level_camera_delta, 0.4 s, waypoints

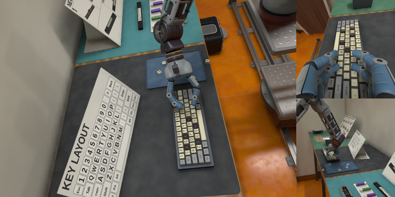R -10 675 432, 12 66 -74, -99 10 -8, 30, tips 18 -23 146, 18 23 146, -18 22 146, -18 -23 146. Base. Camera 731, -17 81 56, 98 21 0

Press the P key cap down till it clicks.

R499484520500507500501t500500500i500499500m500503501r500500500 B500500500
